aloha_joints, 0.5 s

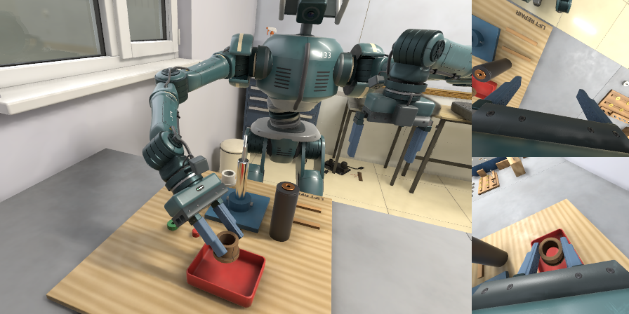R joints 79 33 -91 51 -45 45 -66, 685 -168 101, 41 68 -61, 86 -50 1, 41. L joints 103 29 -91 84 -79 97 -125, 510 132 230, 0 0 -100, 0 100 0, 110. Torso joints 342. Base. Camera 1045 -143 456, -89 -6 -45, -10 99 7
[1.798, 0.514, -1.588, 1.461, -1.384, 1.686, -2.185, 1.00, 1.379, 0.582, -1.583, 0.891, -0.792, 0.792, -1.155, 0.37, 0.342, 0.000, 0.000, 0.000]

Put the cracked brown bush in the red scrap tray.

[1.798, 0.514, -1.588, 1.460, -1.384, 1.686, -2.185, 1.00, 1.334, 0.560, -1.564, 0.850, -0.784, 0.787, -1.203, 0.28, 0.342, 0.000, 0.000, 0.000]
